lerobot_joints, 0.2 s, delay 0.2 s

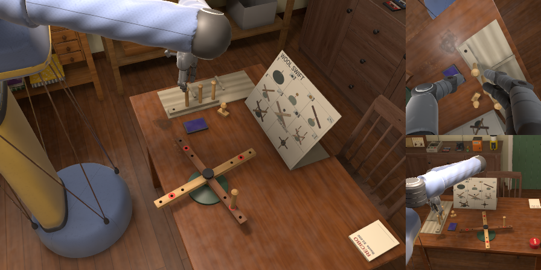R joints 80 27 -109 107 -71 -15 113, 639 -61 932, 0 0 -100, 56 83 0, 42, tips 0 -33 177, 15 31 178, -15 32 178. Torso joints 930. Base. Camera 339 -1143 1917, 21 61 -77, 95 -32 1
{"j1.pos": 80.5, "j2.pos": 26.7, "j3.pos": -108.5, "j4.pos": 106.7, "j5.pos": -70.6, "j6.pos": -14.9, "j7.pos": 112.9, "grip.pos": 27, "thumb_x.pos": 0.0, "thumb_y.pos": -32.8, "thumb_z.pos": 176.7, "index_x.pos": 15.2, "index_y.pos": 31.4, "index_z.pos": 178.1, "middle_x.pos": -15.2, "middle_y.pos": 31.6, "middle_z.pos": 177.9, "t1.pos": 929.9, "forward.pos": 0.0, "left.pos": 0.0, "turn_left.pos": 0.0}

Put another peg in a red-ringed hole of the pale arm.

{"j1.pos": 80.0, "j2.pos": 26.4, "j3.pos": -108.4, "j4.pos": 106.3, "j5.pos": -70.6, "j6.pos": -15.1, "j7.pos": 112.8, "grip.pos": 28, "thumb_x.pos": 0.0, "thumb_y.pos": -32.9, "thumb_z.pos": 176.7, "index_x.pos": 15.2, "index_y.pos": 31.9, "index_z.pos": 178.0, "middle_x.pos": -15.2, "middle_y.pos": 31.7, "middle_z.pos": 177.9, "t1.pos": 930.3, "forward.pos": 0.0, "left.pos": 0.0, "turn_left.pos": 0.0}
